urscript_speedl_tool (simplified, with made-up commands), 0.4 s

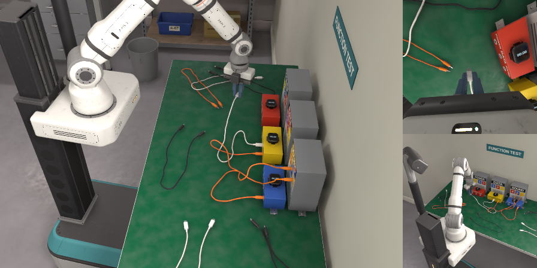R 140 994 1311, 1 100 1, 90 0 -44, 11. Base. Camera 1090, 0 68 73, 100 0 0

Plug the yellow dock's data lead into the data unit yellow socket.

speedl(in_tool([-0.139, 0.159, -0.060, 0.00, 0.02, 0.93]), a=5)
rq_move(254)
set_base([0.000, 0.000, 0.000])
